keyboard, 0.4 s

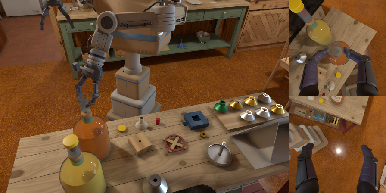R -447 365 1027, 11 90 -42, -86 -12 -49, 126, tips 0 -74 146, 0 74 147. L -231 491 582, -33 82 -47, -79 3 61, 29, tips 0 20 145, 0 -26 146. Base. Camera 1549, 0 63 78, 100 -1 0

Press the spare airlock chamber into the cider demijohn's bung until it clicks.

L> d1 f17 w1 x15
